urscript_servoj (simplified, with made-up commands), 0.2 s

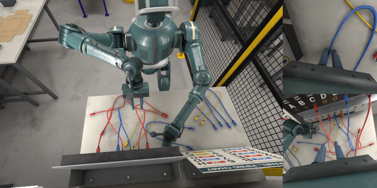R joints 139 31 -118 103 112 -73 63, 476 -122 291, 35 1 -94, 0 -100 -1, 28. L joints 86 2 -104 45 100 -76 -67, 586 24 13, 0 -5 -100, -95 33 -1, 15. Torso joints 382. Base. Camera 750 -108 887, -49 2 -87, 7 100 -2
right: servoj([2.4227, 0.5394, -2.0638, 1.7983, 1.9539, -1.2703, 1.1002])
right: rq_move(190)
left: servoj([1.5057, 0.0348, -1.8136, 0.7904, 1.7435, -1.3184, -1.1638])
left: rq_move(220)
set_torso([0.382])
set_base([0.000, 0.000, 0.0000])

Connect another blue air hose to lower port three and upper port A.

right: servoj([2.4207, 0.5386, -2.0641, 1.7945, 1.9542, -1.2704, 1.0974])
left: servoj([1.5002, 0.0324, -1.8098, 0.7799, 1.7457, -1.3126, -1.1728])
left: rq_move(254)
set_base([0.000, 0.000, -0.0001])
